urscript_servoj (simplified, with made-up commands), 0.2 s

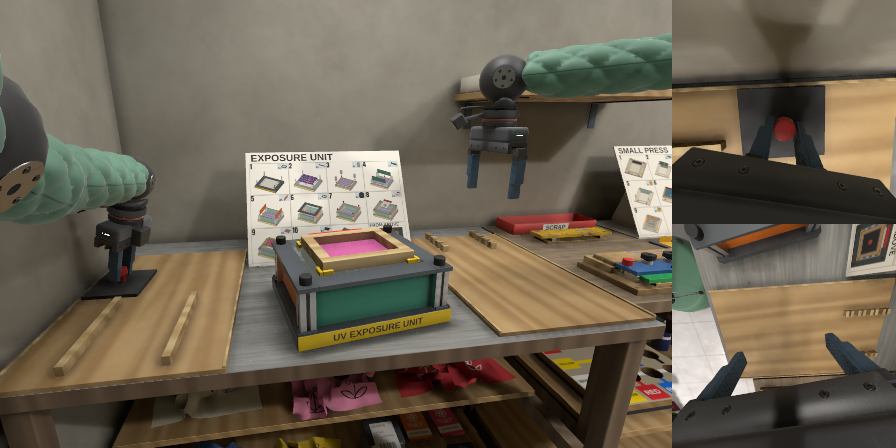R joints 39 74 -49 110 75 -86 -43, 653 -524 216, 0 0 -100, 97 -26 0, 110. L joints 60 3 -49 31 28 -77 73, 1065 139 39, 17 20 -96, 76 -64 0, 27. Torso joints 828. Base. Camera 213 161 353, 80 -54 -28, -56 -83 0
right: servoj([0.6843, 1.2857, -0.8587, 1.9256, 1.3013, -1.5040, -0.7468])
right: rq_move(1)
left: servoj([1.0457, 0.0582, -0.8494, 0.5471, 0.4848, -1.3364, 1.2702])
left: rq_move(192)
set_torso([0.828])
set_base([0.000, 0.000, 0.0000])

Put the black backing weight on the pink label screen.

right: servoj([0.6832, 1.2885, -0.8583, 1.9292, 1.3018, -1.5023, -0.7454])
left: servoj([1.0390, 0.0853, -0.8429, 0.6363, 0.4820, -1.3995, 1.2881])
left: rq_move(254)
